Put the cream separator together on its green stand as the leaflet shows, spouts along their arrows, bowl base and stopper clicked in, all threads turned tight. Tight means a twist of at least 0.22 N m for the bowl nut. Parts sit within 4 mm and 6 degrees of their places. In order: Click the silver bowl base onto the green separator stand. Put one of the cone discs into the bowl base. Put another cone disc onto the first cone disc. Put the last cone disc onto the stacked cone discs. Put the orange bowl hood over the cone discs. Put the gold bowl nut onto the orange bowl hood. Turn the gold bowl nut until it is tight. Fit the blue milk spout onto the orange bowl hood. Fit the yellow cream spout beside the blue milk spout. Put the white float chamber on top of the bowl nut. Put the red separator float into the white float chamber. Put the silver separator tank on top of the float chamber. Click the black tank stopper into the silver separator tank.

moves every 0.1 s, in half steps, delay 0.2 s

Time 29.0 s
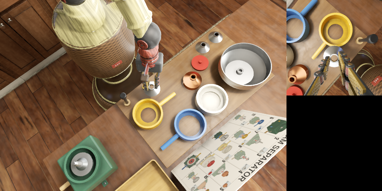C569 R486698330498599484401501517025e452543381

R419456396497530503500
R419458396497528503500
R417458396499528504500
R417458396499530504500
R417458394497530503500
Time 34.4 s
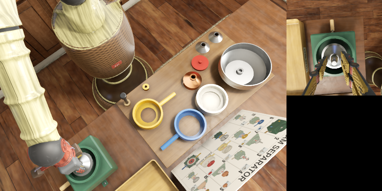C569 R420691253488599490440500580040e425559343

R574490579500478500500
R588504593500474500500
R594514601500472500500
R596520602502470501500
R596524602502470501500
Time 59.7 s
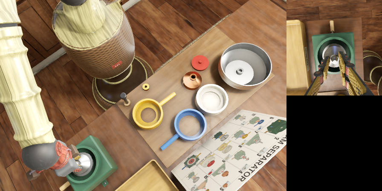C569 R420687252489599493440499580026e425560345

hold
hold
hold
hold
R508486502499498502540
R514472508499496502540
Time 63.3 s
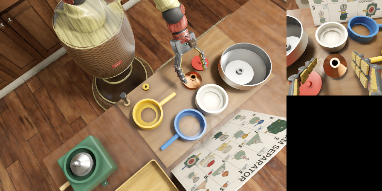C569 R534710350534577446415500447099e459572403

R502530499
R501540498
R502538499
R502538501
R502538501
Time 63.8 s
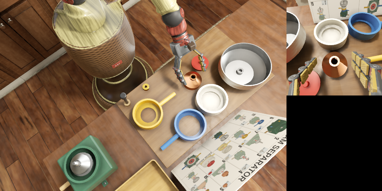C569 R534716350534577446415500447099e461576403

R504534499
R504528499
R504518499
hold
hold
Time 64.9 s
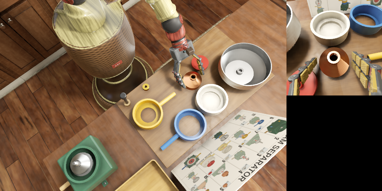C569 R533724350534577446415500447099e463583402

hold
hold
R504504501
hold
hold
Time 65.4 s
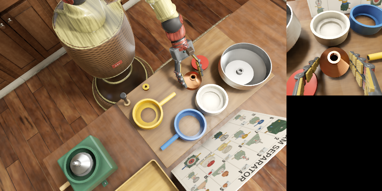C569 R533724350534577446415500447084e463583402

R504504499
hold
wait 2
R504484499
R499462496500502500500
R478440475500508500500
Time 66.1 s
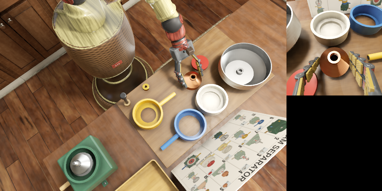C569 R533724350534577446415500447084e463583402

R451432453500514500500
R427428434499520502500
R416428423499524502500
R408432419499528502500
R407436416498528501500
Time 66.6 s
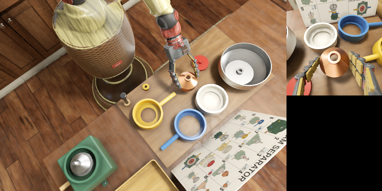C569 R524710342530577444412501453084e454571401

R405440416498530501500
R404444413498530501500
R400450412499530504500
R398456411499530504500
R396460411499530502500
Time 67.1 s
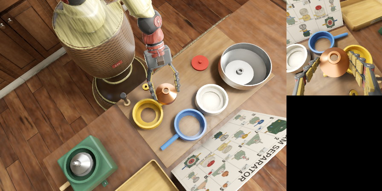C569 R500694321517577439403501475084e441559399

R397460409498530501500
R397462409498530501500
R397462409497530503500
R397464409497530503500
R397464409498530501500
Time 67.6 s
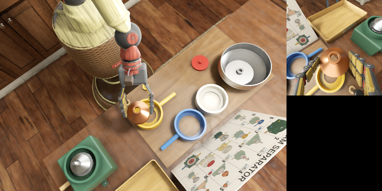C569 R473684298501577437400501499084e434552395

R395464408498530501500
R395466408499530502500
R395468407499530502500
R397474409498530501500
R403482415497528503500
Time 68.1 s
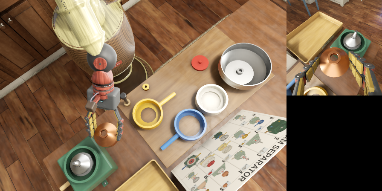C569 R446675276485578439403500524084e431549386

R415490426497526503500
R439498444497520503500
R459502462498512501500
R481502480498506501500
hold
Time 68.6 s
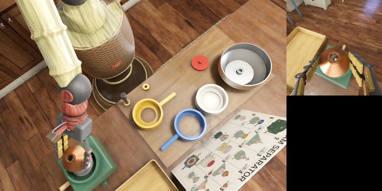C569 R423672256472577443410500545084e429550373

hold
hold
hold
hold
R503516497502500501500
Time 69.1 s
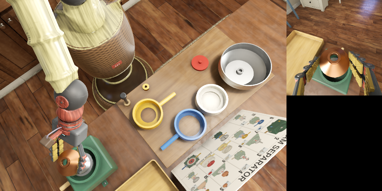C569 R420671254470577443412500547084e428551371

R503528497502500499500
R505544497
R504550499
R504556501
R504554501
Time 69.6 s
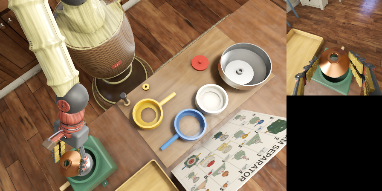C569 R420676253470578444412500547084e429553368

R502554501
R502550501
R504538501
R504526501
R504520499
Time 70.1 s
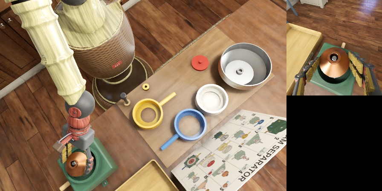C569 R420689253470578444412500547084e430560363

R504518499
R504512499
hold
hold
R502502499500500500500
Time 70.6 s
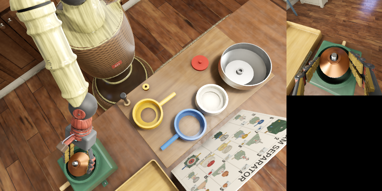C569 R420693253470577444412500547084e430562361

hold
hold
hold
R504502499500500500512
hold
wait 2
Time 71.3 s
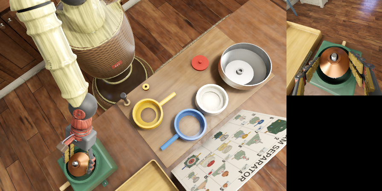C569 R420693253470577444412500547084e430562361

hold
R502504501
hold
R504498501
R504488499502500501500
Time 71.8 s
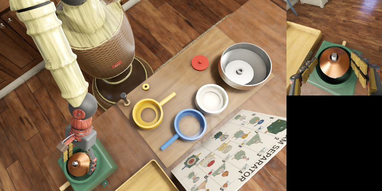C569 R420693253470577444412500547096e430562361

R504472499
R504458501
R504456501
R504464499
R502484499
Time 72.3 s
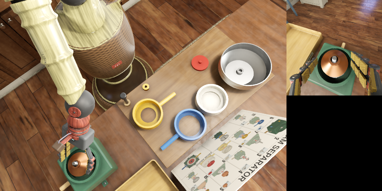C569 R420686253470578444412500547096e430559363

hold
hold
hold
R504502501
hold
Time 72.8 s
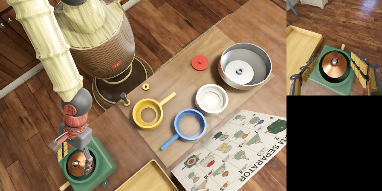C569 R420682253470578445412500547096e429556365

R504502501500500500460
R509504513502500499460
R519504530507498498460
R533504559512498495500
R547504586517498492500
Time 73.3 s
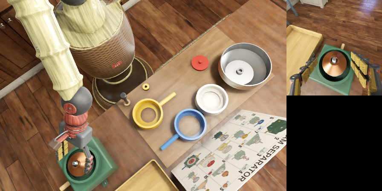C569 R421682255471578445412500547096e429555366

R557508609519498491460
R564510622524496490464
R570516628526496489500
R575518627527496487500
R577524625527496487500
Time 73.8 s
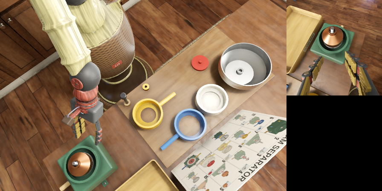C569 R433682279478587456410500544060e430548377

R578526623528496489500
R580532622528496489500
R583538619528496487500
R584546615527496487500
R586556609526496489500
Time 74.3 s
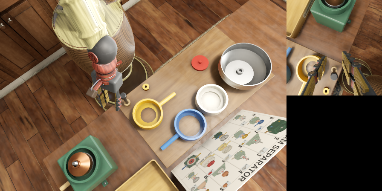C569 R451688311488596474409499542046e433542387

R585572598525496490500
R584586588524496490500
R574594570521496491500
R564592553517498492500
R549576534512500493500
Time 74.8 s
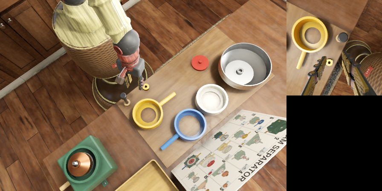C569 R471704336496600493408499539046e443545384

R533558522508500494500
R520534510
hold
hold
hold
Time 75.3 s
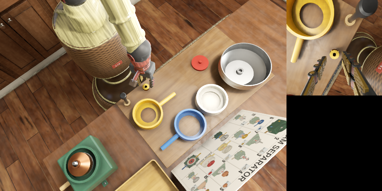C569 R479718343499600500407499538046e456554374

hold
R504516499
R503528497
R501538498500498500500
R501538496
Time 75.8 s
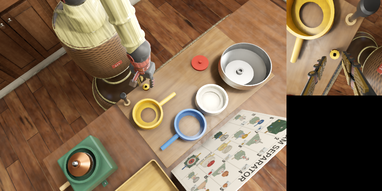C569 R479720343500600500407500538046e456555373

R502536501
R502530501
R504518501
hold
hold
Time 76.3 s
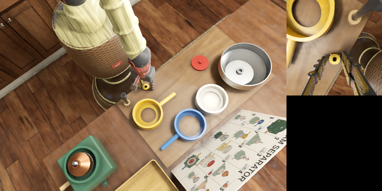C569 R479728342500600500407500537046e461561368

R502504501
hold
R504504501500500500474
hold
hold
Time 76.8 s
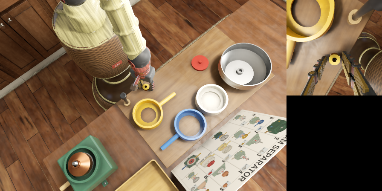C569 R479728342500600500407500537046e461561367

hold
hold
hold
hold
hold
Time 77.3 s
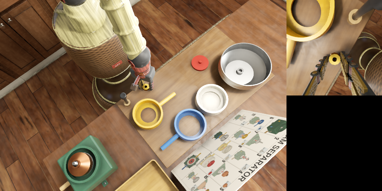C569 R479728342500600500407500537033e461561368

hold
hold
hold
hold
hold
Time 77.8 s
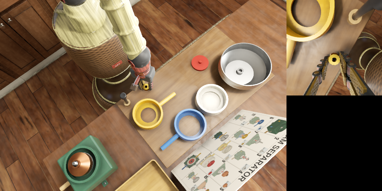C569 R479728342500600500407500537031e461561368

hold
R502486499
R503464497
R499436489
R490416483
R484398469
R478390459501498502500
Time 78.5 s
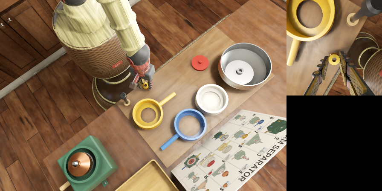C569 R479721342501600500407501537031e457556372

R469394441
R460408427501496502500
R450426411
R442442403501496502500
R436456395499496502500
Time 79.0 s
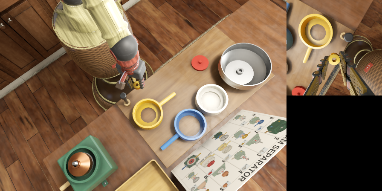C569 R471694330501600500407501536031e440544383

R434466393499496502500
R433472390498496501500
R432476388498496501500
R432478388497496503500
R431480390499496504500
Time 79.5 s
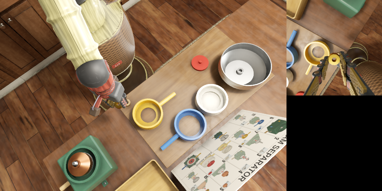C569 R455682304501600501405501532031e432544377

R432482388499496502500
R430484387499496502500
R430488387498496501500
R431490390498496501500
R438496402498496501500
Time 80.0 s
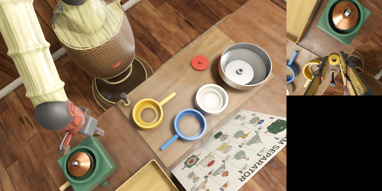C569 R437677276501600501404500529031e427549362

R447502415498496501500
R463506438
R476508458
R489506478
hold
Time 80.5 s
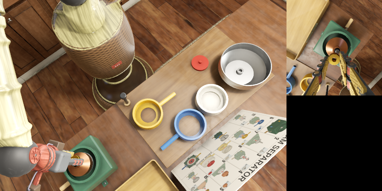C569 R422675254501600501403500526031e422557347

hold
hold
R502504501
R499508504
R496508505
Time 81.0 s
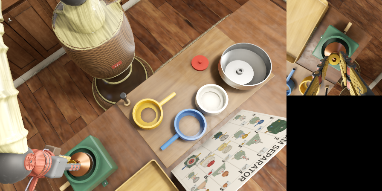C569 R420676251500600500403500526031e421559346

R498508506
R503508505
R505510504
R506510502
R504510501
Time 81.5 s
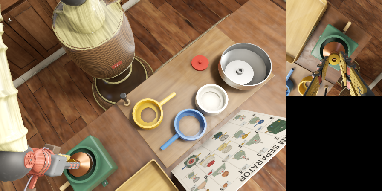C569 R419677252500600500403500526031e421558346

R504508501
R504508501
R504508501
R504510501
R504510499
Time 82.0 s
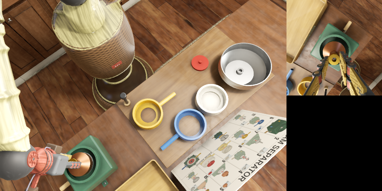C569 R419679253500600500403500526031e421559346

R504508499
R504508501
R504502501
hold
hold
